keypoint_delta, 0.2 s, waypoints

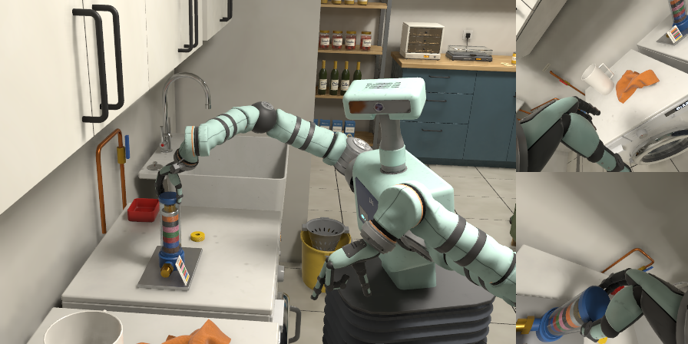R -223 608 1392, 0 100 0, -76 0 64, 54, tips 12 6 104, 20 72 105, 5 72 105. L 165 565 874, 0 100 0, 99 0 16, 61, tips 13 10 103, 13 -89 104, 5 -37 63. Base. Camera 832, 1 36 93, 100 -2 0

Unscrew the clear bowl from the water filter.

R500501502499499528500499471t501505500i500498500m500499500 L500499502495500499504500501t500500500i500500500m500500500 B500500500
